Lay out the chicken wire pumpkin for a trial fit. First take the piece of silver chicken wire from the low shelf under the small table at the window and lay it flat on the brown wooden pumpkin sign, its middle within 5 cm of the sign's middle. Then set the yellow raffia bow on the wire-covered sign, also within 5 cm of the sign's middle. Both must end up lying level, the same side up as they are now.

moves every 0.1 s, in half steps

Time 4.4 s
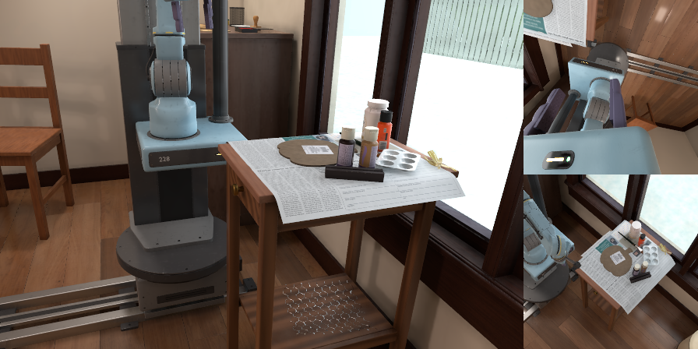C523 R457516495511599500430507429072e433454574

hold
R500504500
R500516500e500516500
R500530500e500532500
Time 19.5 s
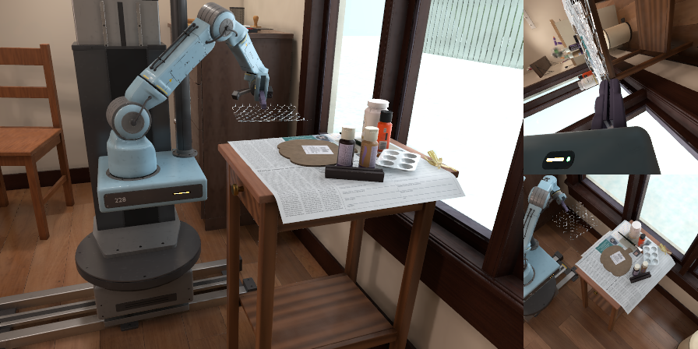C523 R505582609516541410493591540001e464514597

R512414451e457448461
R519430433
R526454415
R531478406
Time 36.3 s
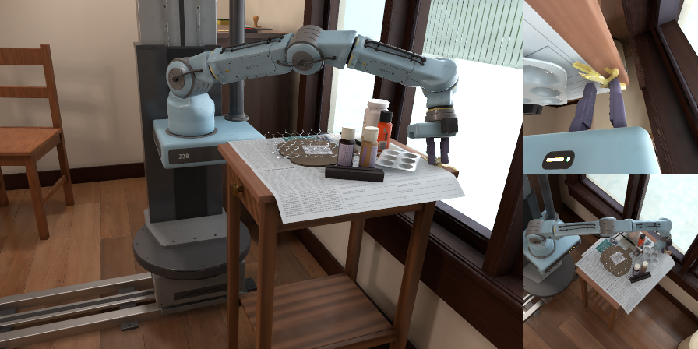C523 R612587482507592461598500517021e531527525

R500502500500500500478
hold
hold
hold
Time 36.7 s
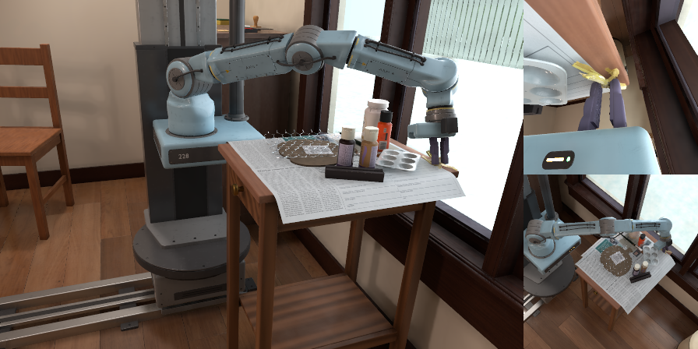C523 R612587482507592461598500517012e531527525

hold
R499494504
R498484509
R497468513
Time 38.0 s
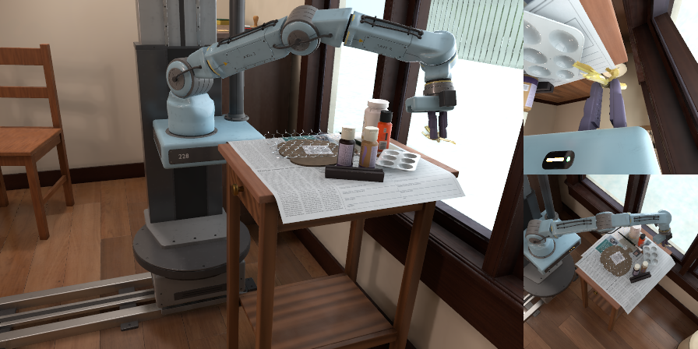C523 R609569485507592461598500518012e527514527

R450422511500488500500e436412483
R436440515500482500500
R424460517500476500500
R421482520502472501500
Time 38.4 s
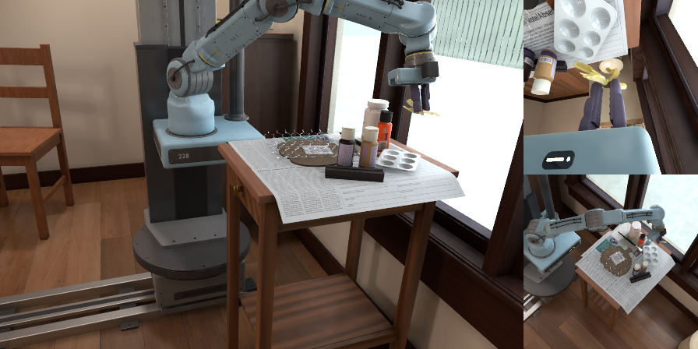C523 R598556488511592462596500529012e510494524

R417496519502470501500
R408502523500466500500
R402506525500466500500
R400514524502468501500e406450495
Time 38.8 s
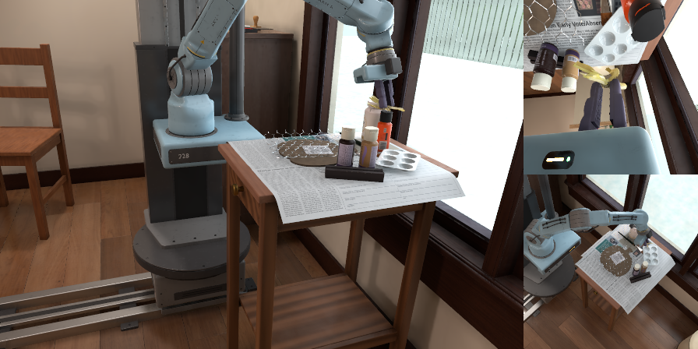C523 R576556493521592466585500553012e490479522

R403524524502470501500e414460497
R404532522502476501500e427466504
R407542522502482501500e438472509
R411550520502486501500e454480512
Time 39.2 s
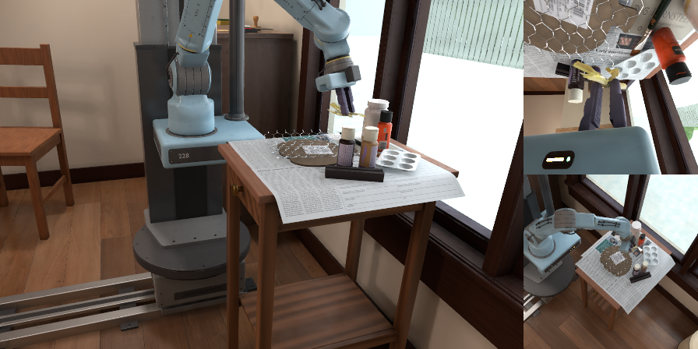C523 R555562498527592471573500568012e473471523

R425552519502492501500e470486511
R442544514500496500500e485490509
R464530509
R485512503
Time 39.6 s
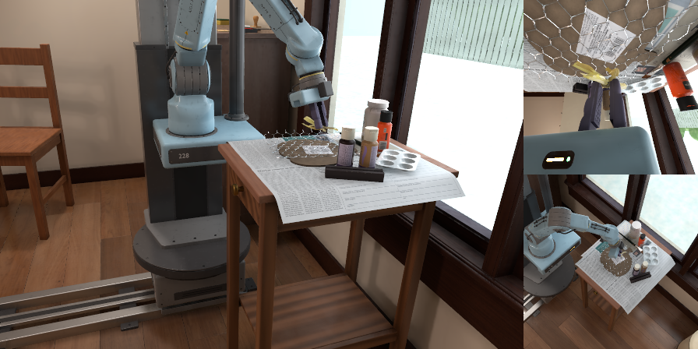C523 R542572501528592473570500571012e469468525

R497504500
hold
hold
hold
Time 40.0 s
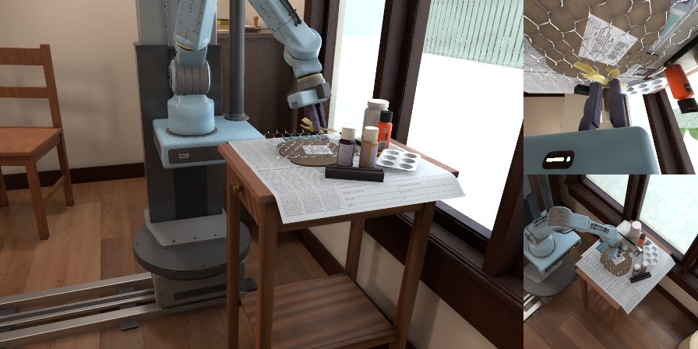C523 R541572501528592473570500571012e469468525

R500530497
R500558497
R501552498
R500530500
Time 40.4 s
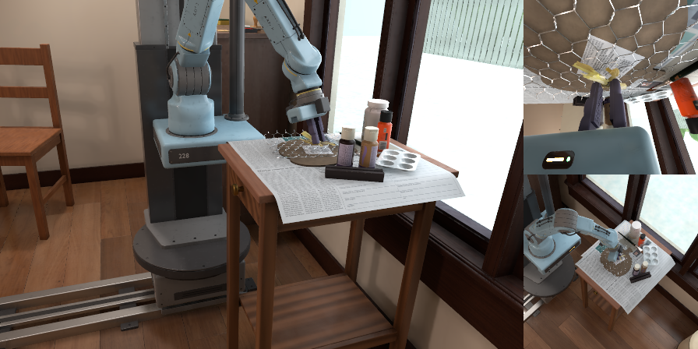C523 R541582501528592473570500571012e475472523

R500518500
R500514500
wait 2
R500500500
hold
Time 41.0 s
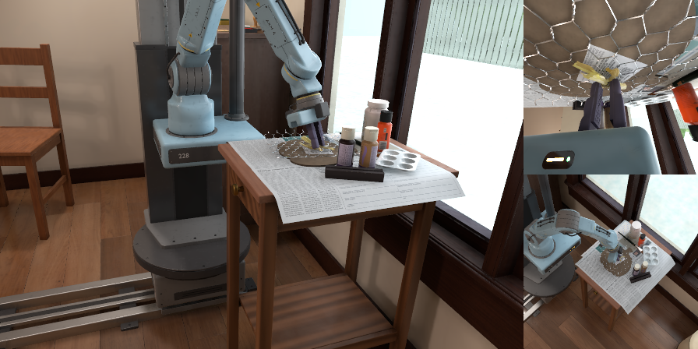C523 R541584501528592472570500571012e477473522

R500500500500500500518
hold
hold
hold
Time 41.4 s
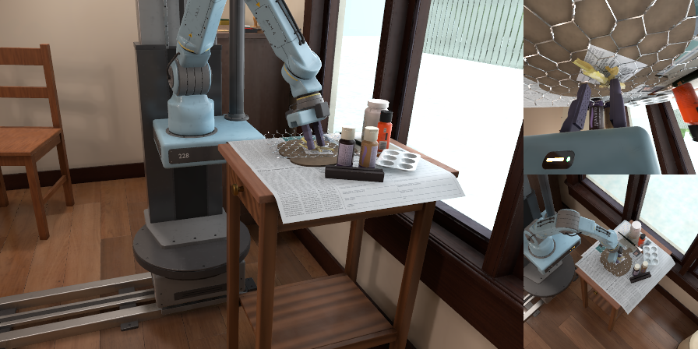C523 R541584501528592472570500571030e477473522

hold
hold
hold
R503500503
R503498505
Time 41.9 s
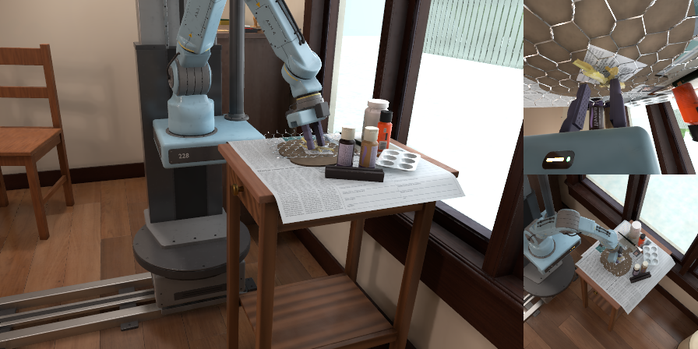C523 R542584501528592472570500571030e477473522

R499486507
R494474511
R490466512
R488460511
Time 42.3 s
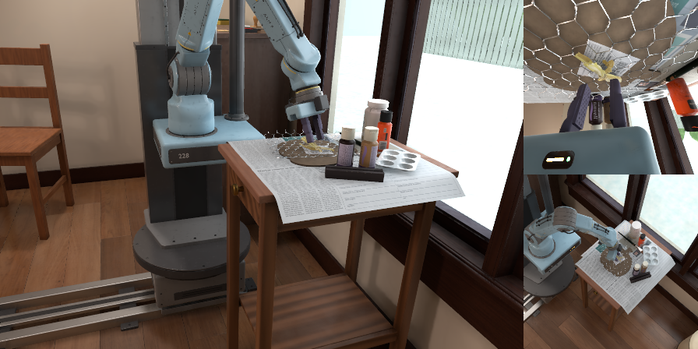C523 R541579503528592472570500571030e474470525

R484448516
R480436518
R479432519e446470541
R479436519e448474540
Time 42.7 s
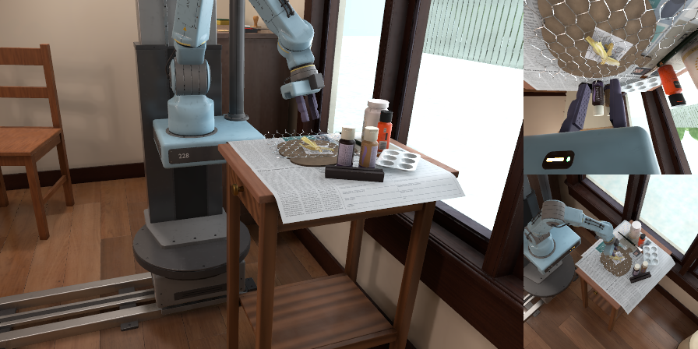C523 R537566507528592472570500571030e464463534

R482442519e457476542
R486450514e468480539
R492472506e482490522
R497492503e495498506
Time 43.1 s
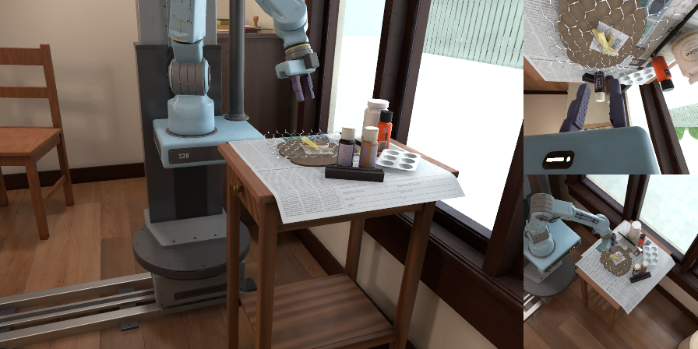C523 R533555510528592472570500571030e456459542

Re500502500
R500500500
hold
hold
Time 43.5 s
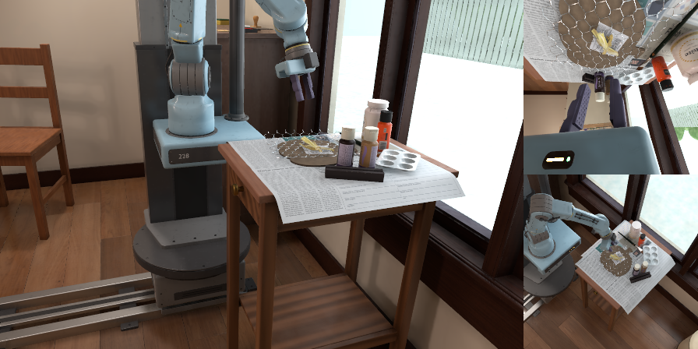C523 R533555510528592473570500571030e456459542

hold
hold
hold
hold
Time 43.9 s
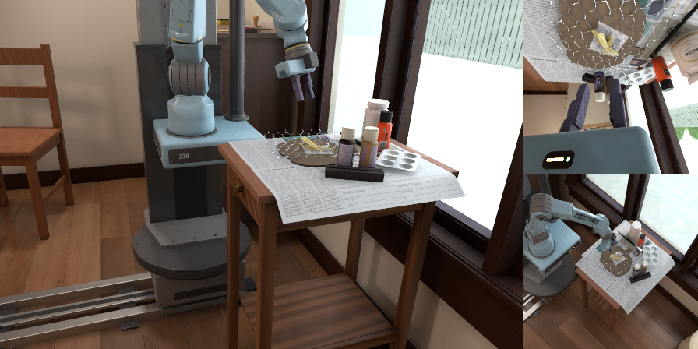C523 R533555510528592473570500571030e456459542

done
